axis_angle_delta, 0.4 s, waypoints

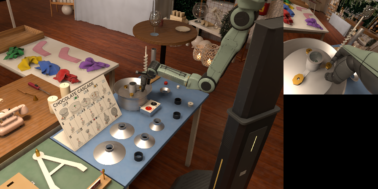R 586 253 121, 7 17 -98, 91 -41 0, 20, tips 19 31 149, 20 88 151, 8 52 89, -13 48 80. Base. Camera -771 996 1113, 73 -40 -56, -46 -89 3

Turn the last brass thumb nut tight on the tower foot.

position: 2.4 -1.6 -0.1; rotation: -0.59 0.62 -0.51 0.2; gripper: 1.6; thumb: 0.0 0.1 0.0; index: -0.1 -0.8 -0.1; middle: 0.0 0.0 0.0; ring: 0.0 0.0 0.0
base: 0.0 0.0 0.0
